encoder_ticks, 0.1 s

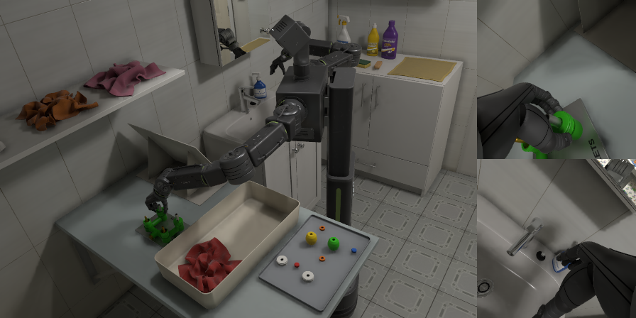R joints 92 130 -82 127 -100 64 -155, 273 -536 206, 0 0 -100, 90 -43 0, 81, tips 13 -10 103, 18 89 104, 3 90 105, -11 90 102, -24 88 86. L joints 90 76 -110 84 95 -35 -5, 539 457 56, -2 0 -100, -98 20 3, 30, tips 13 -18 104, 20 -61 105, 5 -61 105, -8 -34 51, -17 -33 46. Torso joints 743. Base. Camera -205 1449 1038, 30 -78 -55, -95 -29 -11
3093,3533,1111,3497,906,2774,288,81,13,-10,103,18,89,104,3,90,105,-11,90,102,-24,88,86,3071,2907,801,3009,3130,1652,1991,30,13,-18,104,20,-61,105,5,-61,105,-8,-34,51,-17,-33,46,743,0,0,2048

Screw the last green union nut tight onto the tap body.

3093,3533,1112,3498,906,2775,289,81,13,-10,103,18,89,104,3,90,105,-11,90,102,-24,88,86,2979,2855,911,2837,3485,1495,1380,15,14,-37,99,19,-50,103,5,-49,102,-8,-34,49,-17,-33,44,743,0,0,2048
